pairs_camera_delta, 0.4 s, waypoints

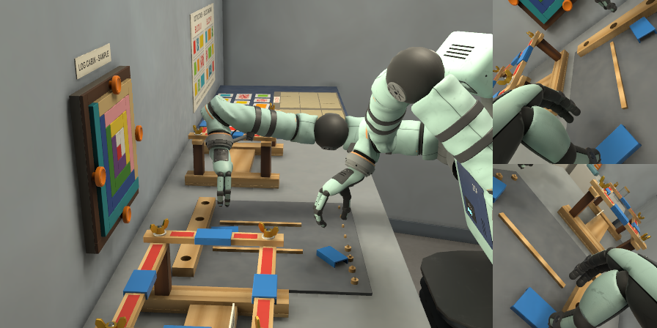R -50 77 1331, 0 94 33, 1 33 -94, 48, tips 13 9 105, 18 70 105, 3 70 105. L 186 117 1217, 0 94 34, 88 -16 45, 47, tips 12 -10 104, 18 -69 105, 3 -69 105. Base. Camera 625, 0 -94 -33

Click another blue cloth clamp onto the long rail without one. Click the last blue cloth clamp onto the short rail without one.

R: position x=-1 y=+80 z=+28 rotation rx=+0.1 ry=+0.0 rz=+0.2 grip=+1 thumb thumb_x=+0 thumb_y=+0 thumb_z=+0 index index_x=+0 index_y=+0 index_z=+0 middle middle_x=+0 middle_y=+0 middle_z=+0 | L: position x=+2 y=+79 z=+29 rotation rx=+0.3 ry=-0.3 rz=-0.6 grip=+1 thumb thumb_x=+0 thumb_y=+0 thumb_z=+0 index index_x=+0 index_y=+1 index_z=+0 middle middle_x=+0 middle_y=+0 middle_z=+0 | base forward=+0 left=+0 turn_left=+0.0
